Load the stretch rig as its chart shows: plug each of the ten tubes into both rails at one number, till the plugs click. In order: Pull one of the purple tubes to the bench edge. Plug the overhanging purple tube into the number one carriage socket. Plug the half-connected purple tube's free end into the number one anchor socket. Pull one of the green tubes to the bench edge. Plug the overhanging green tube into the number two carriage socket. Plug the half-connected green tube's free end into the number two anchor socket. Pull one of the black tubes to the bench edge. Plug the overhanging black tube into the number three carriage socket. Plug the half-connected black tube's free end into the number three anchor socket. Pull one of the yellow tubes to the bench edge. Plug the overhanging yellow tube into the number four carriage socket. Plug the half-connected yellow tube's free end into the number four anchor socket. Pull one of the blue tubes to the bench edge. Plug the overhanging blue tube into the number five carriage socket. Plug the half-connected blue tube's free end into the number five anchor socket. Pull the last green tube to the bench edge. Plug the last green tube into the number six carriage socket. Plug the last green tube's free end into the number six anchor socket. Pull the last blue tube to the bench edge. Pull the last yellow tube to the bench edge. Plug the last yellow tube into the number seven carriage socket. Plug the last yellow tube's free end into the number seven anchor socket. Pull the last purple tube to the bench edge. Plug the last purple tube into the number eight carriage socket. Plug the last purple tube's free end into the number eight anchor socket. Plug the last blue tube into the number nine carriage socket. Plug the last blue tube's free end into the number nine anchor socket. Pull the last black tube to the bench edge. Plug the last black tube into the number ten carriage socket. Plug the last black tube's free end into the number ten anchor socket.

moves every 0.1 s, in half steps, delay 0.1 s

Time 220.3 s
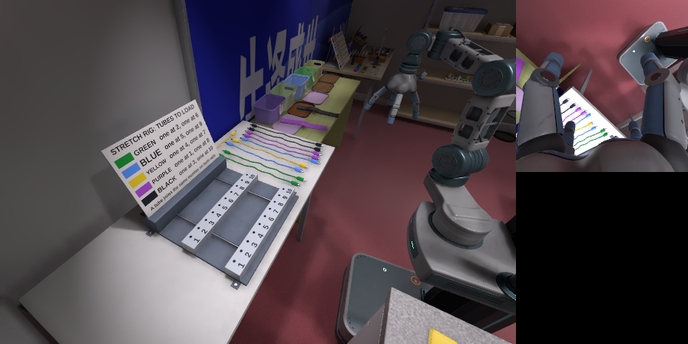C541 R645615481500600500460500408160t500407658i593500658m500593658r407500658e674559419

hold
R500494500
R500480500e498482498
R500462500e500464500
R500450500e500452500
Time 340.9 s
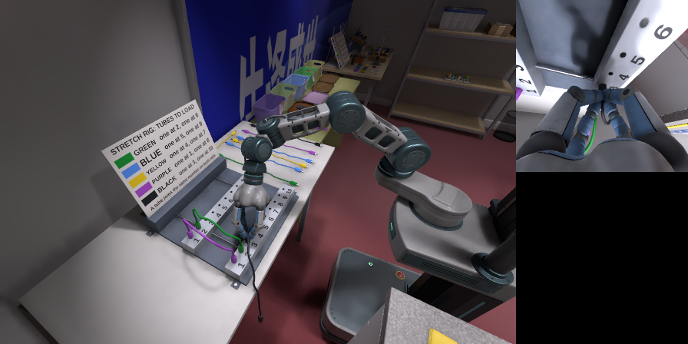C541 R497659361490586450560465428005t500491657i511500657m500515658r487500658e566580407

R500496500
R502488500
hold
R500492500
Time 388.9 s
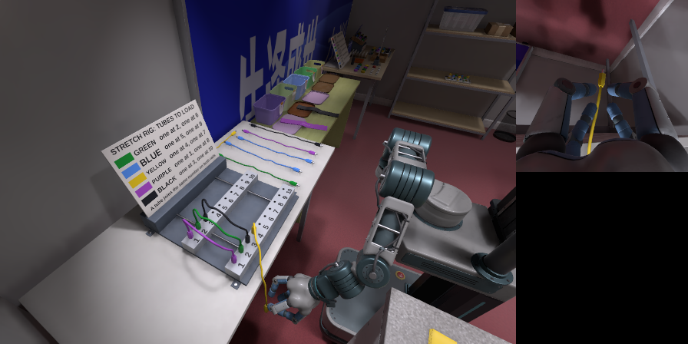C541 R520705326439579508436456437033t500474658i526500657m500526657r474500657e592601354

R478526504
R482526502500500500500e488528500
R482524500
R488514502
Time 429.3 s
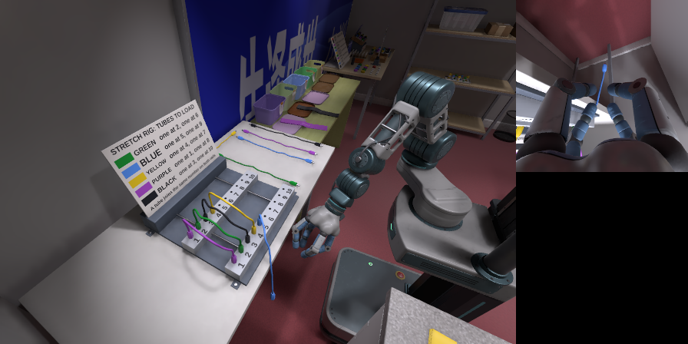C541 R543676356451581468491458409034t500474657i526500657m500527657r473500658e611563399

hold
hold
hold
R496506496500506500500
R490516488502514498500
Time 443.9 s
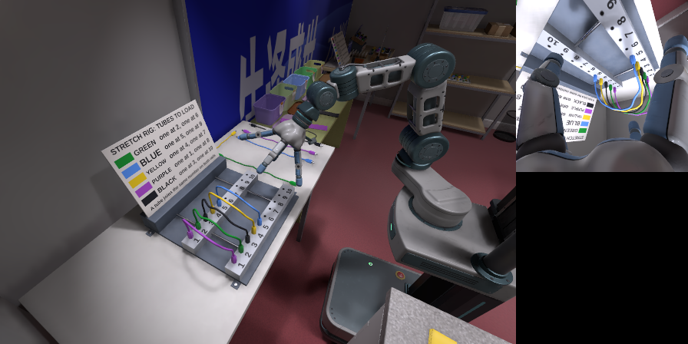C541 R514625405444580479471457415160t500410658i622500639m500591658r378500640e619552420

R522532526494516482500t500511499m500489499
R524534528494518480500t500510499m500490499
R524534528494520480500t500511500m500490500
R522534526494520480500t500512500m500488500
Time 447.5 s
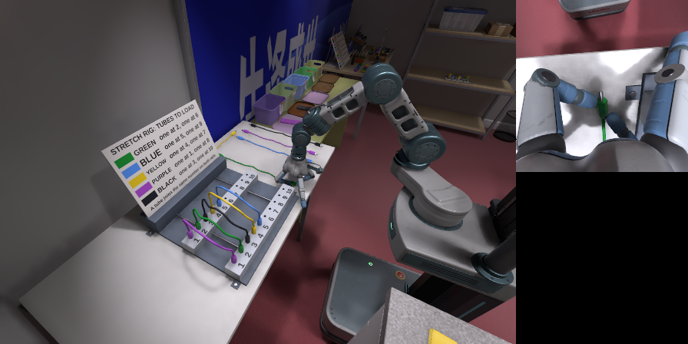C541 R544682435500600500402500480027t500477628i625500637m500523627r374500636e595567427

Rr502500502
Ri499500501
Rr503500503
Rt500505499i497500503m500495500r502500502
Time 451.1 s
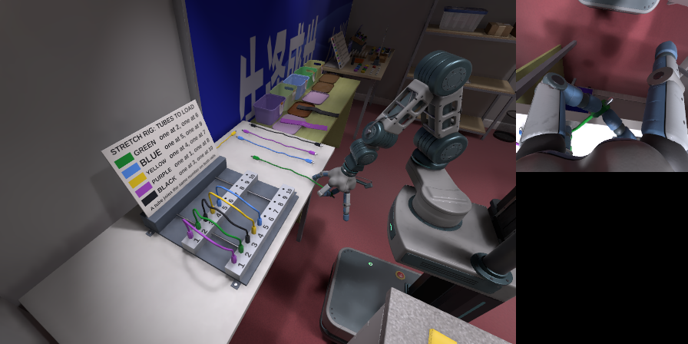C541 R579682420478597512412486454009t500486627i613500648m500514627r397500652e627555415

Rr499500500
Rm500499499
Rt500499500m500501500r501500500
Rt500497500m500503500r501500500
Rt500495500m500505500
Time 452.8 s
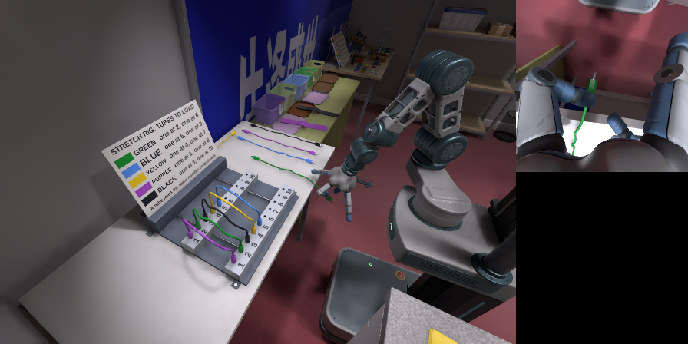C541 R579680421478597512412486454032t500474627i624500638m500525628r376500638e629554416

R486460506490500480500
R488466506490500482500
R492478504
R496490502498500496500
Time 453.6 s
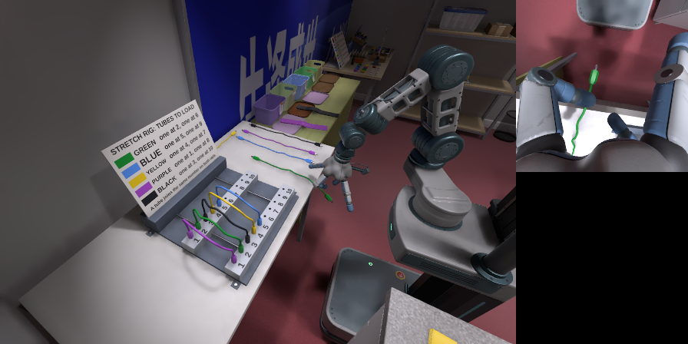C541 R577672422491600505411494455032t500474627i624500638m500525628r376500638e630553419

Rt500481522i490500508m500520522r510500508
Rt500460530i479500515m500546531r521500515
Rt500442522i474500516m500559523r526500516
Ri479500512m500544510r521500512
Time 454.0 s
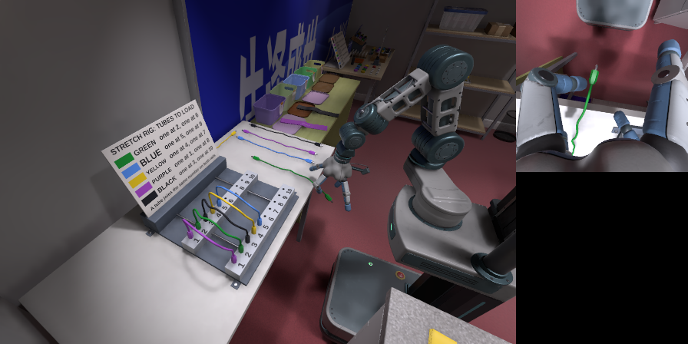C541 R577672422491599505411494455113t500433659i606500651m500565659r394500651e630553419

Rr513500506
Rt500490498m500512498
Rm500507498
Rt500499499i496500500m500501498r503500500
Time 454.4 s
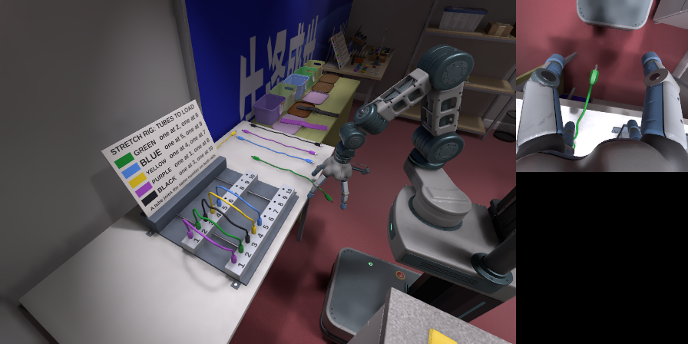C541 R577672422491599505411494455160t500408658i595500657m500590658r406500657e630553419

R500500504498502498500t500512500i487500500m500490499r512500500
R500500508494506492500m500488500r512500500
R498502512494508490500t500511500i489500500m500488500r512500500
R498502512494508488500t500510500i490500500m500489500r511500500
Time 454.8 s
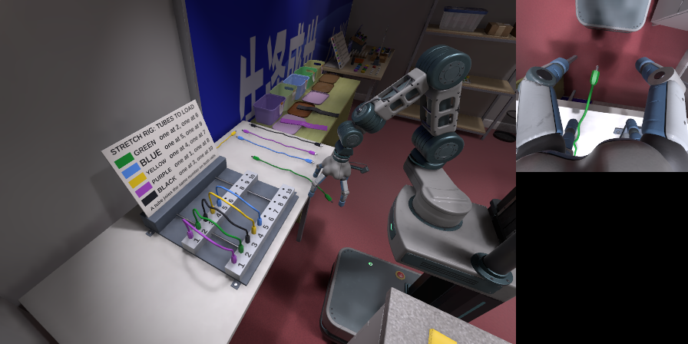C541 R577672423495600502410496457145t500418658i583500658m500582658r418500658e629553420

R498502512494510488500t500511500i489500500m500489500r511500500
R496502512494510490500t500510500i490500500m500489500r511500500
R498502514494510490500t500510500i490500500m500489500r511500500
R498502512494508488500t500510500i490500500m500489500r511500500
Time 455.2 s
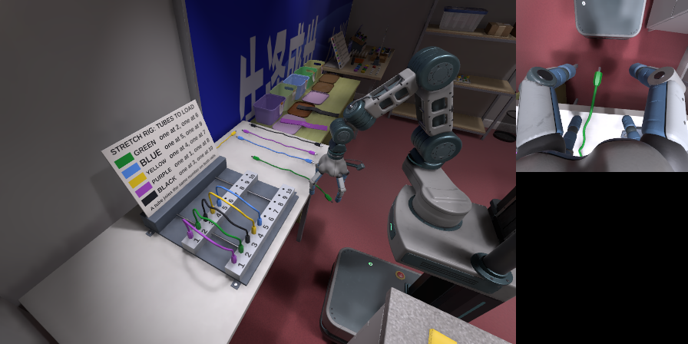C541 R577672426503600498407502464116t500432658i570500658m500567658r432500658e624555423

R498502512494508488500t500510500i489500500m500489500r511500500
R498502512494508488500t500510500i489500500m500489500r511500500
R498502514496510488500t500511500i489500500m500488500r512500500e484514512
R498502514496510488500t500512500i489500500m500488500r512500500
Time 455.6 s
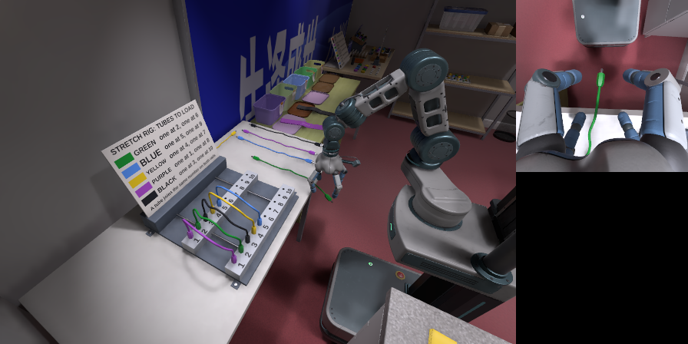C541 R577673428512599493405509470090t500445658i557500658m500554658r445500658e620557426

R498500508496506492500t500512500i488500500m500488500r512500500
R498500504t500513500i487500500m500488500r512500500
Rt500514499i487500499m500487499r513500499
Rt500514499i486500499m500487499r513500499
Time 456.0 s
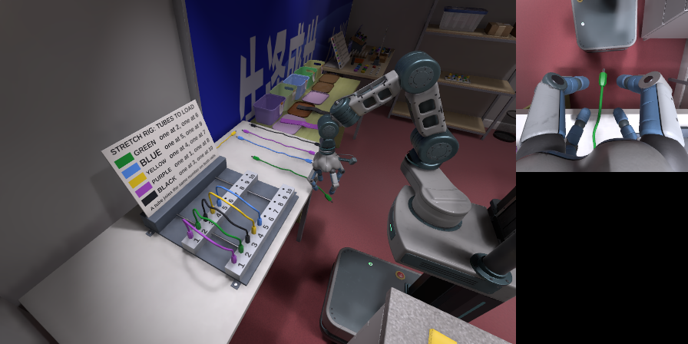C541 R576673429515598491405512472059t500462658i542500658m500540658r459500658e618559427

Rt500512500i487500500m500487500r513500500
Rt500505500i488500500m500494500r510500500
Rt500503500i495500500m500495500r504500500
Rm500499500
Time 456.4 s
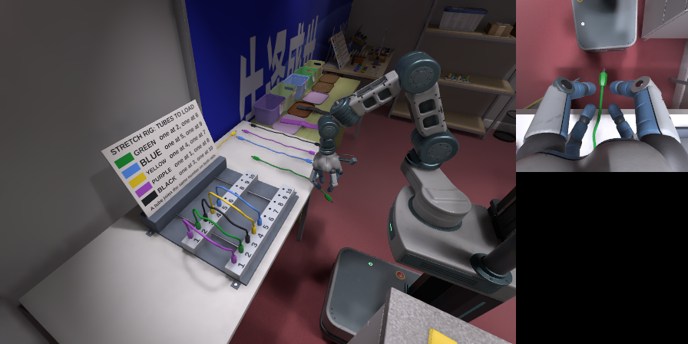C541 R576673429515598491405512472038t500472658i530500658m500530657r471500657e618559427

Rt500506499i495500498m500493498r506500498
Rt500501500i498500500m500499500r501500500
Rt500504499i492500498m500493498r507500498
Rt500498501i500500501m500501501r499500501
Rr499500501
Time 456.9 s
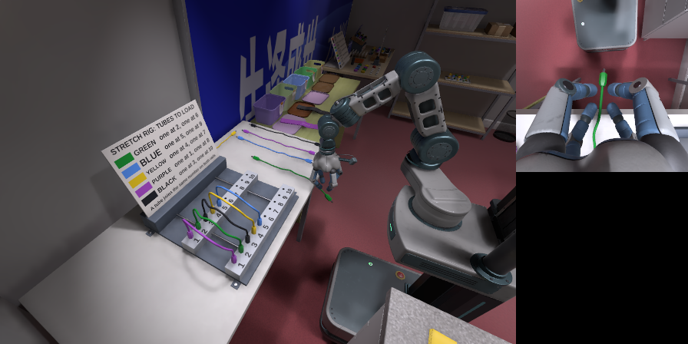C541 R576673429515598491405512472029t500476657i524500657m500524656r476500656e618559427

R502514498500500498500
R504532498498500494500t500499500
R504540496
R504538496498500498500
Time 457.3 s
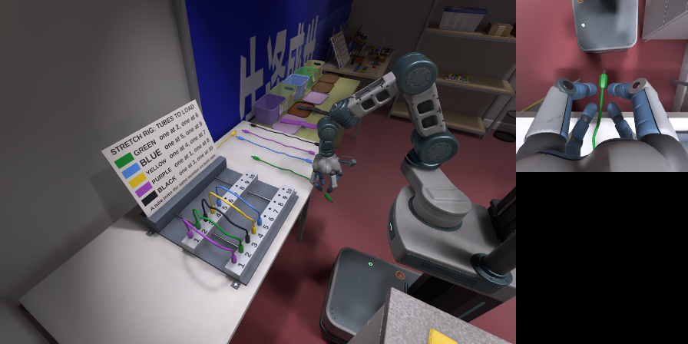C541 R577676429517598490405514472033t500474658i526500658m500526657r474500657e615560427

R508534496
R506532498
R504524498
hold
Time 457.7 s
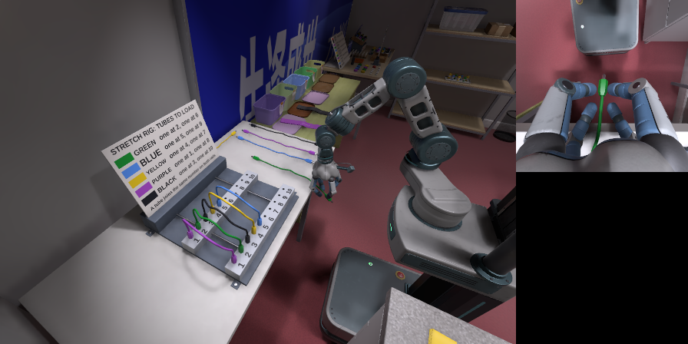C541 R578684428518598489405514472033t500474658i526500658m500526657r474500657e610564428

hold
hold
hold
Rt500506500i495500500m500495500r505500500
hold
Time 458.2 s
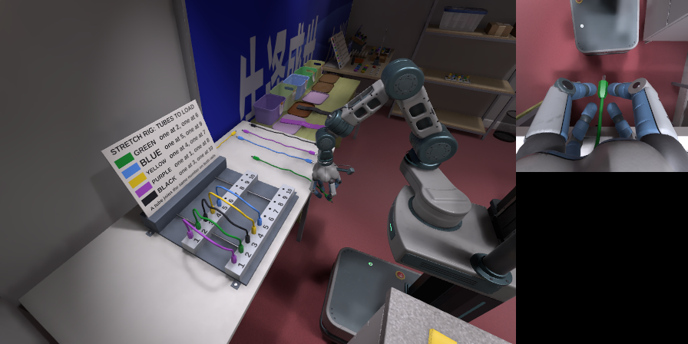C541 R578685428518598490405514472033t500474658i526500658m500526657r474500657e610564428

Rt500506500i494500500m500495500r505500500
Rt500506500i494500500m500495500r505500500
Rt500506500i494500500m500495500r505500500
Rt500506500i494500500m500495500r505500500
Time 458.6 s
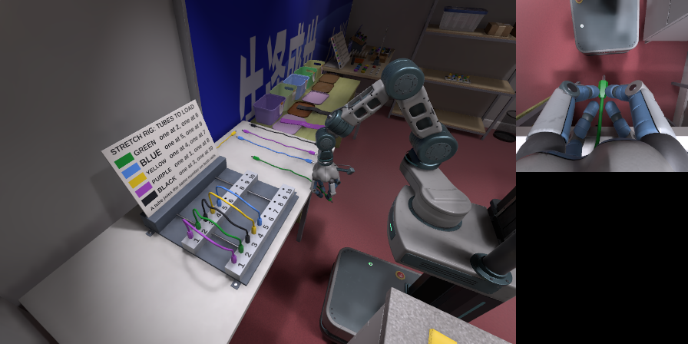C541 R578685428518598490405514472020t500481658i520500658m500521658r480500658e610564428

Rt500506500i494500500m500495500r505500500
Rt500506500i494500500m500495500r505500500
Rt500506500i494500500m500495500r506500500
Rt500501499i499500499m500494499r507500499
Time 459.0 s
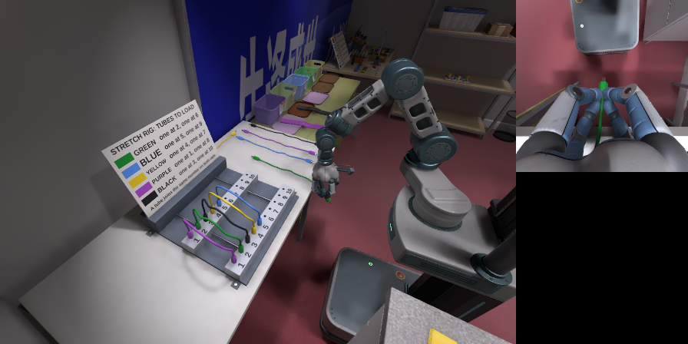C541 R578685428518598490405514472007t500489658i513500658m500515658r484500658e610564428

Rm500493499r508500499
Rt500499499m500492498r503500498
Rm500491498r503500498
Rt500502499i497500498m500493496r508500496
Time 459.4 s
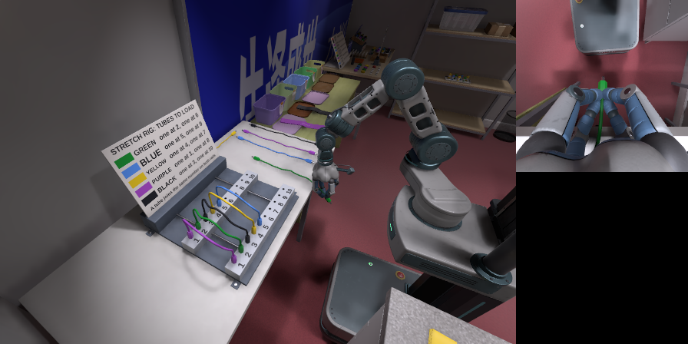C541 R578685428518598490405514472006t500489658i513500658m500514660r485500660e610564428

Rt500510495i485500493m500482490r520500490
Rt500505500i495500500m500495498r509500498
Rt500499500m500496498r504500498
Ri495500500
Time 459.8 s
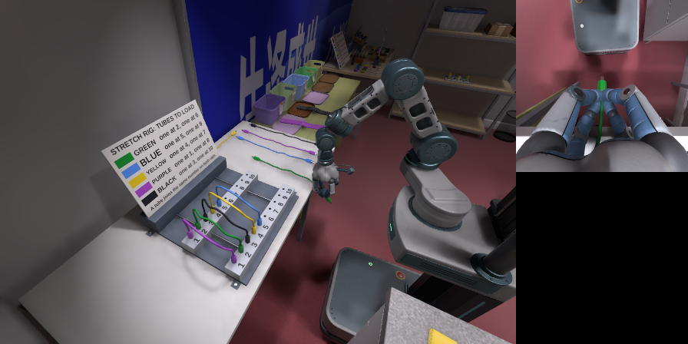C541 R578685428518598490405514472003t500491657i511500657m500513659r486500660e610564428

Rt500499499i493500499
Ri495500499
R502494500t500506497i490500494m500487494r513500494
R504484500
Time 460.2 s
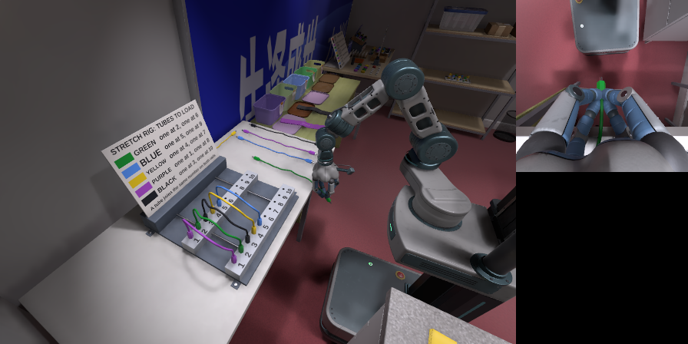C541 R578685428518598490405514472007t500488658i510500660m500514660r485500659e611564428

R506464498i490500494m500487494
R508444494
R514420492502496504500
R516400492504488510500
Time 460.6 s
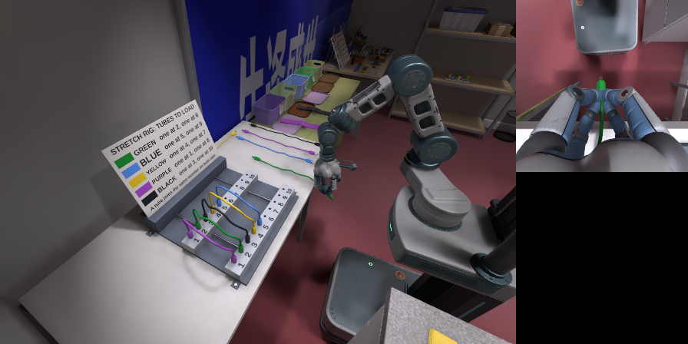C541 R579678428517598490405514472004t500490657i510500658m500513659r486500659e615560427

R518378490506480516500
R520362490508476520500
R522354488510472524500
R522350488512470524500
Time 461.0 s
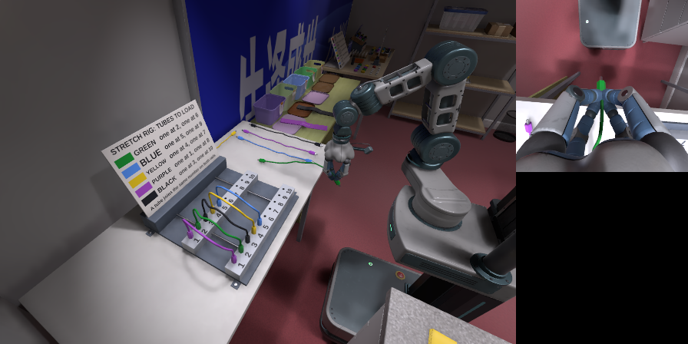C541 R583650426505600497409503459004t500490657i510500658m500513659r486500659e646548421

R520354488514468522500e616490490
R518362486514466520500
R514380482514460516500
R506404476516452510500
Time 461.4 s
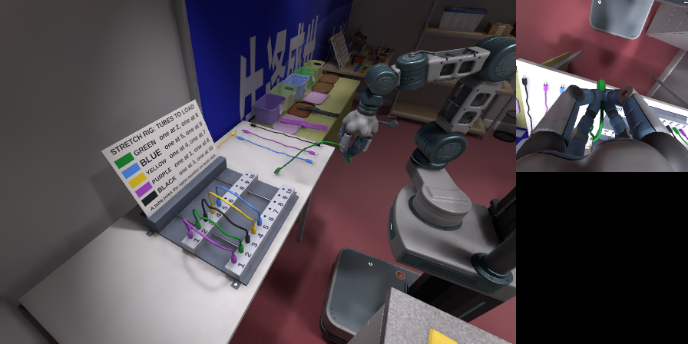C541 R587623424490599505419495442004t500490657i510500658m500513659r486500659e664547420

R499434468516442504500
R497458462514434498500
R493478460516428494500
R487490458516424492500
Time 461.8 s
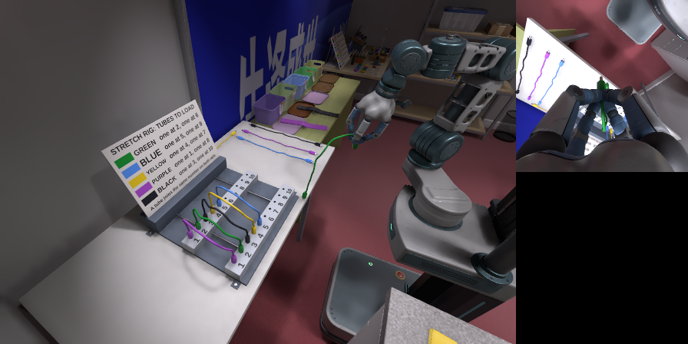C541 R588608418482598509449498414004t500490657i510500658m500513659r486500659e668548424

R485500454516424492500
R485506452514424492500
R479520448512426492500e474498490
R469536445510430492500
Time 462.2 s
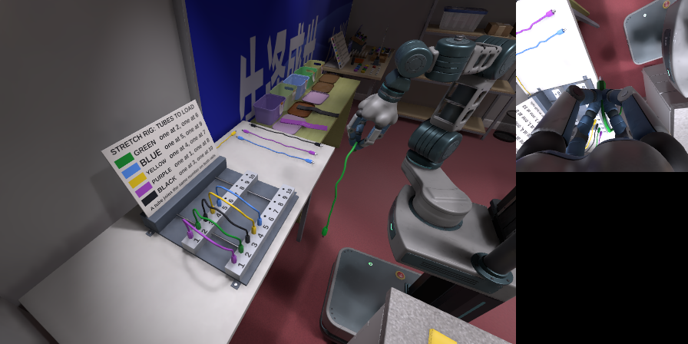C541 R585607408482598510501510401005t500490657i510500658m500513659r486500659e661547424

R461558441506434492500
R451576435504438492500
R447590431502440494500
R443596427500442494500
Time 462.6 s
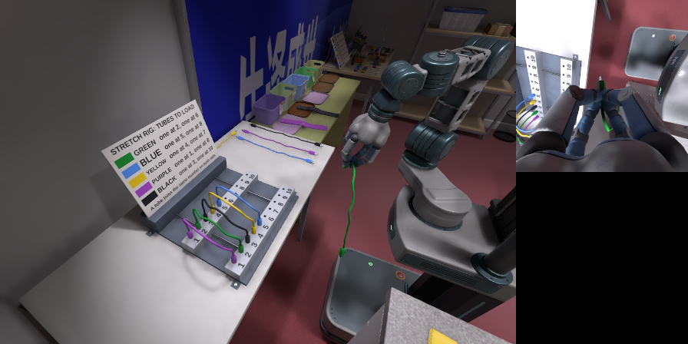C541 R575621394484598507553515416005t500490657i510500658m500513660r486500659e647547418

R437592433494450494500
R427584443486460494500
R415566455478476494500
R403550468470492491500
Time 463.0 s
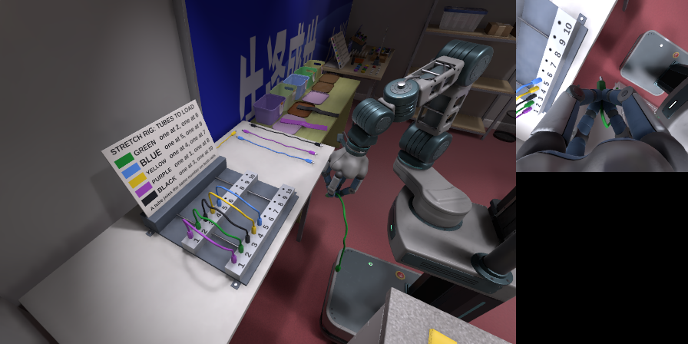C541 R564637382488599500576510436005t500490657i510500658m500513660r486500659e632549412

R394534484464504491500
R386524500462514491500
R382512516462520493500e387554532
R378502528462526495500e393560544
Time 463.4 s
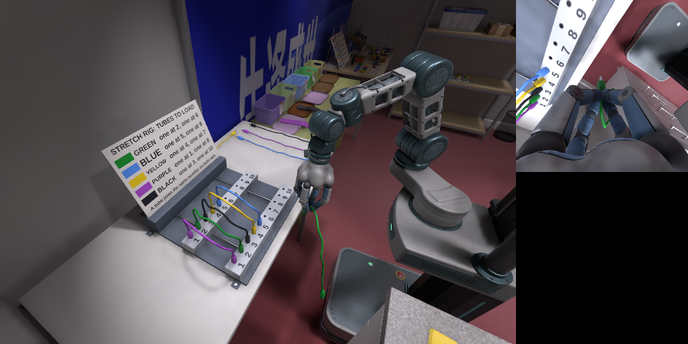C541 R543645377495598479577490437005t500490657i510500658m500513660r486500659e609556411

R381498538462528495500e395558550
R385498542464528495500
R415514531474522496500
R452532519484514498500
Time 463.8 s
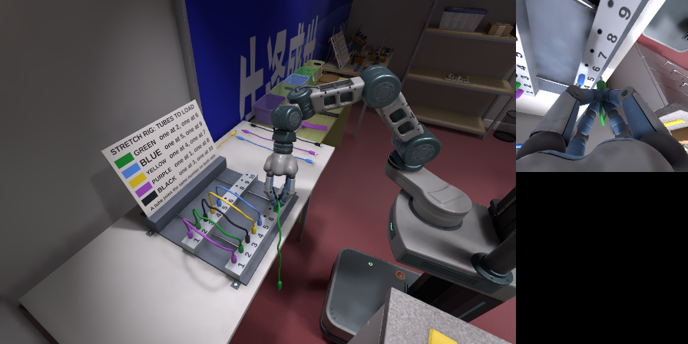C541 R518645383493590456564470429005t500490657i510500658m500513660r486500659e587568420

R482528508
R494512504496502500500
R498502502
hold
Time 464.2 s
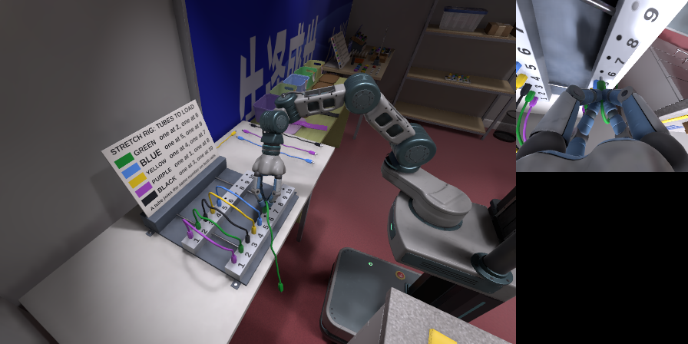C541 R512650385492586450560464428005t500490657i510500658m500513660r486500659e580573423

hold
R504510506
R506518508
R504520502
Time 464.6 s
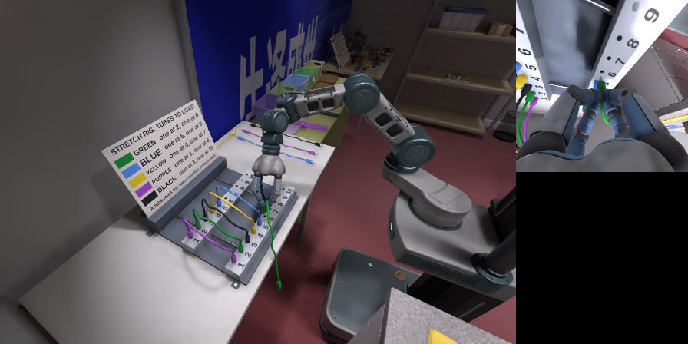C541 R512651385492586450560465428005t500490657i510500658m500513660r486500659e580573423

R500516494
R498514496
R496514504
R496518508
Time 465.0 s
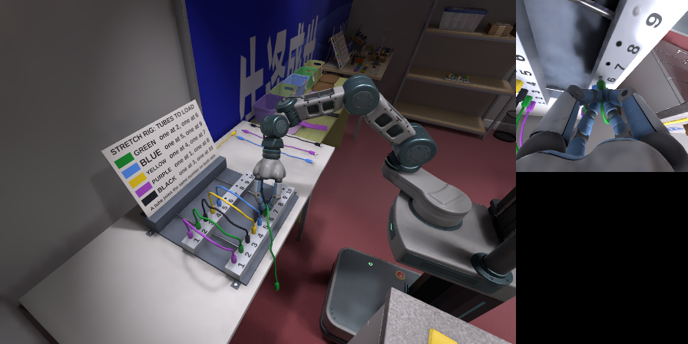C541 R512655385492586450560464428005t500490657i510500658m500513660r486500659e580574423

R498524506
R500530502
R502534502
R500530500
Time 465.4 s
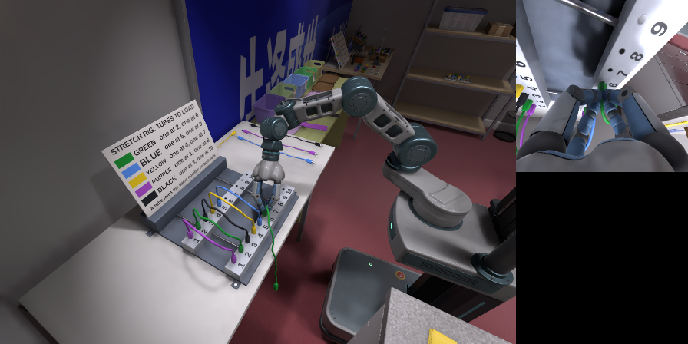C541 R512658386491586450560465428004t500490657i510500658m500513660r486500659e579576424

R500520500
hold
hold
R500502500
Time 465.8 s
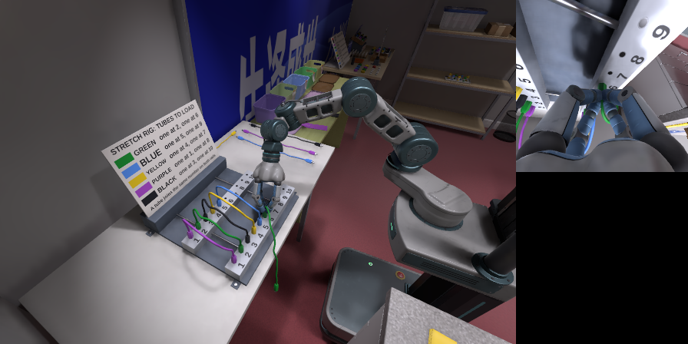C541 R512659386491586450561465429004t500490657i510500658m500513659r486500659e579576424

R500486500
R500486500
R500492500r512500494
Rt500506497i489500494m500486492r513500493
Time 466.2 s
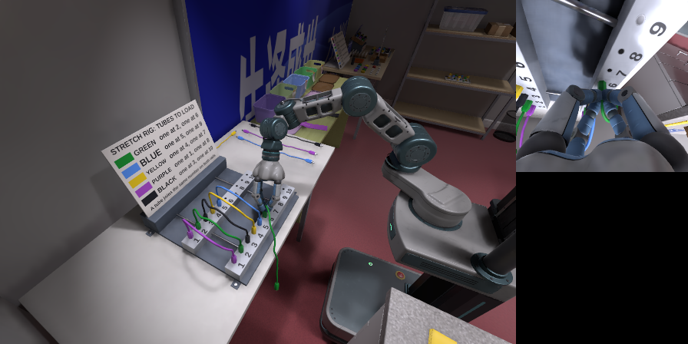C541 R512657386492586450560464428004t500490657i510500658m500513660r486500659e580575423

Ri488500493m500485492r514500492
Rt500507497i487500493m500483491r516500492
Rt500506497i488500493m500485492r514500492
Rt500499499i498500496m500494495r505500495
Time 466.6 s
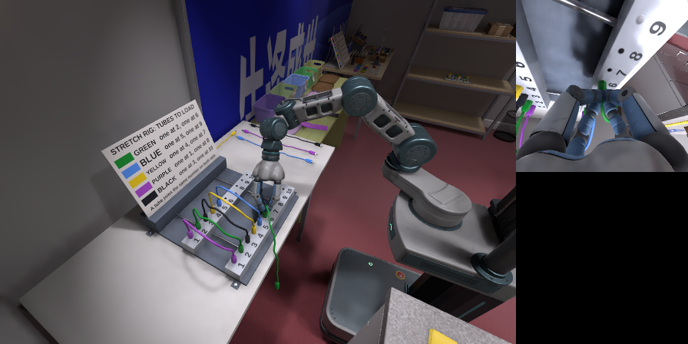C541 R512657386492586450560464428004t500490657i510500658m500513659r487500659e580575423

Rt500489500i510500499m500507497r493500498
Rt500485501i516500500m500513499r488500499
Rt500487501m500513499r487500499
Rm500510499r492500500
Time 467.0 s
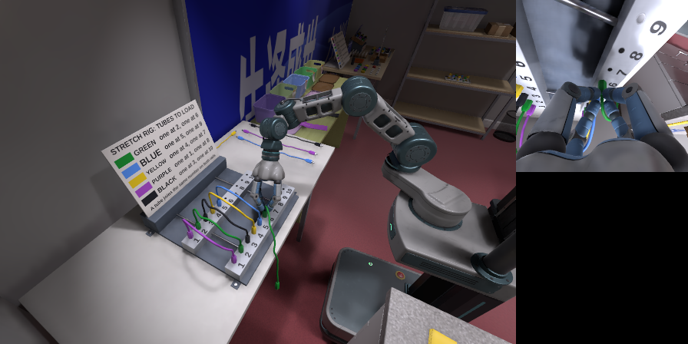C541 R512656386491586450560465428024t500478657i520500657m500521658r479500657e580575423

Rm500504500
Rt500499500m500501500
Rm500499500
hold
R500498502m500499500
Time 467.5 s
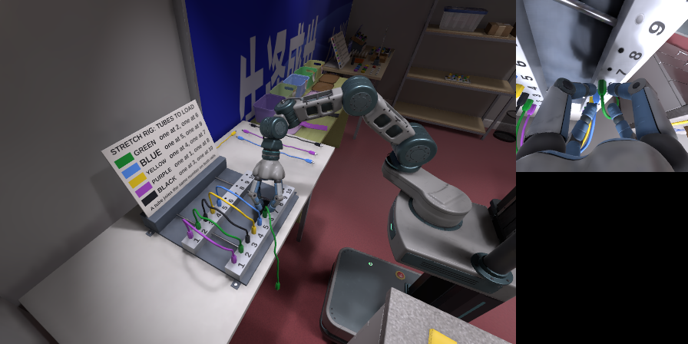C541 R512656386492586450560464428034t500474657i526500658m500527657r474500657e580575423

R502494506
R506488516
R510480528
R517474534500502500500
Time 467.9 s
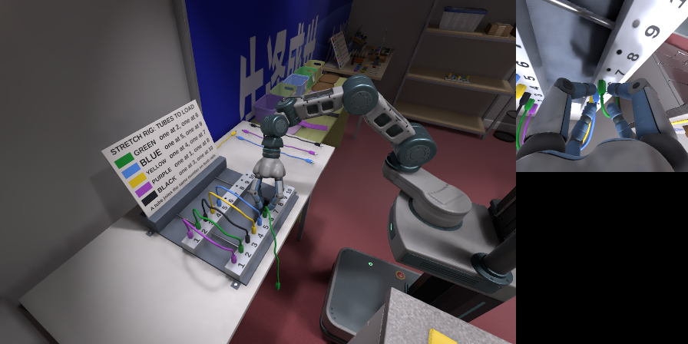C541 R513654389492586450560464428034t500474657i526500658m500527657r474500657e581574425

R525476530500504500500
R540484515500510500500
R564498491500520500500
R585512469500530500500
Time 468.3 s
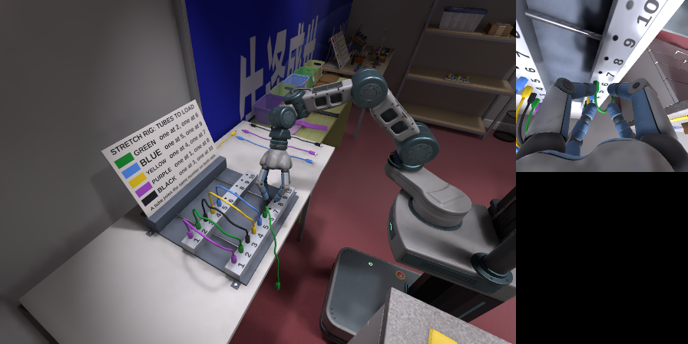C541 R521651392487586451554464424034t500474657i526500658m500526657r473500657e592568426

R603522452498538500500
R603530444498542502500
R593538442498544502500
R573548441496544502500
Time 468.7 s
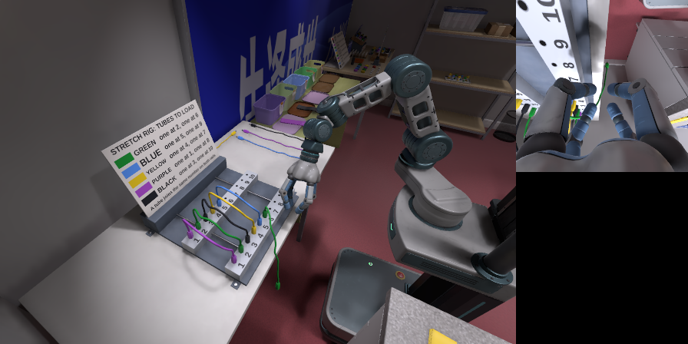C541 R539656383474585455533464413034t500474657i526500658m500526657r473500657e609559422

R549558439496544502500e533494455
R529564437496544504500e509512446
R515566440494544504500e489520440
R505560446494538506500
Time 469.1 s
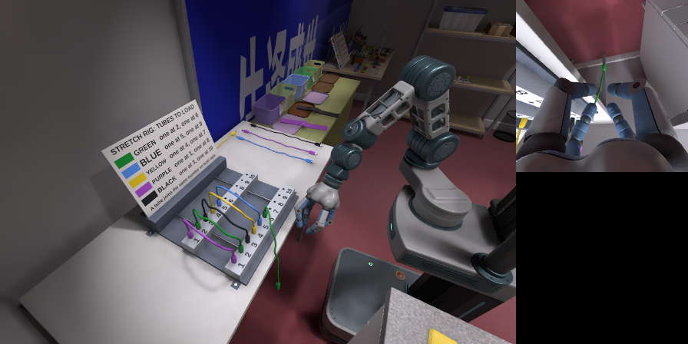C541 R548670369457583464501460408034t500474657i526500658m500526657r473500657e616559409

R501544460496526506500
R500526476498516504500
R500512490498508502500
hold
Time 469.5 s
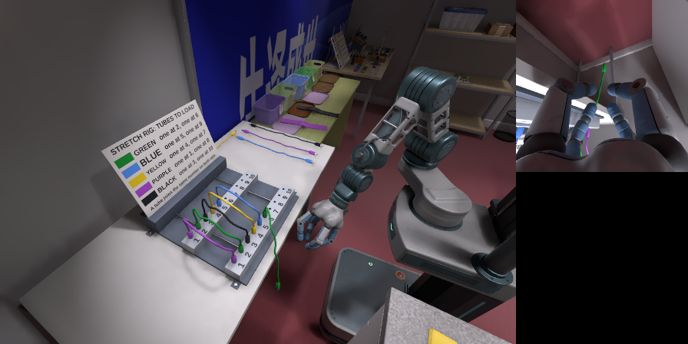C541 R548676364450581468490458410034t500474657i526500658m500526657r473500657e613562402

hold
hold
R494508494500506498500
R488518486502512498500
R480534472502524498500
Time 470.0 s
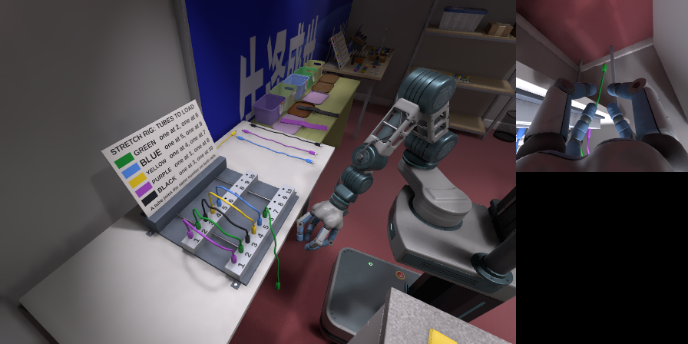C541 R547678363450581469487458410034t500474657i526500658m500526657r473500657e612563399

R473548462502534498500
R467558457502540498500e463550415
R465562455502544500500e454554401
R465562453500544502500e456562399
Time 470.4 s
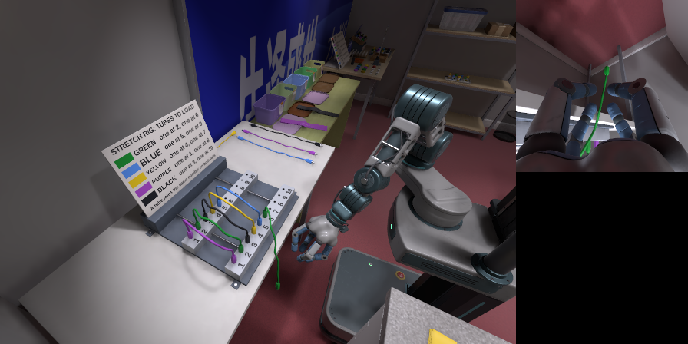C541 R541688356446582483465459415034t500474657i526500658m500526657r473500657e604573383

R465562453500544506500
R465558457500542508500
R469554461500540508500
R475542468500530506500
